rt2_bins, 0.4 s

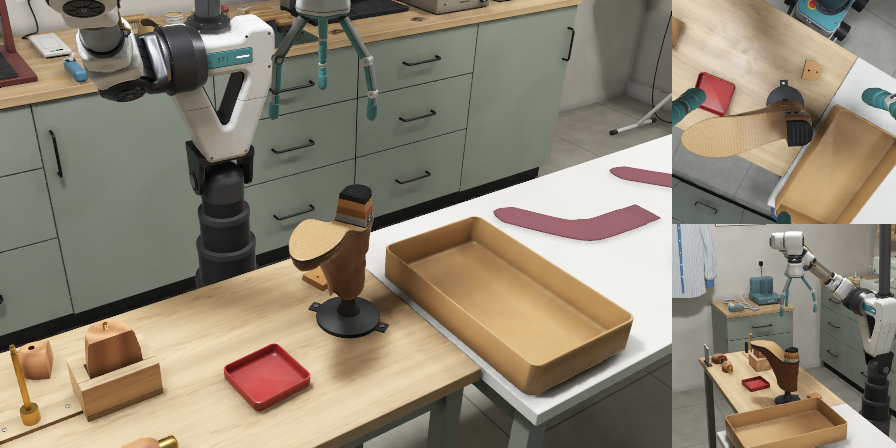R 460 11 419, 0 0 -100, -2 100 0, 161, tips 0 -87 200, 75 43 200, -75 43 200. Camera 1449 -531 862, -74 43 -51, 49 87 1

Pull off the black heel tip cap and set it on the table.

0 144 154 82 127 127 204 66 128 139 128 118 123 128 138 123 128
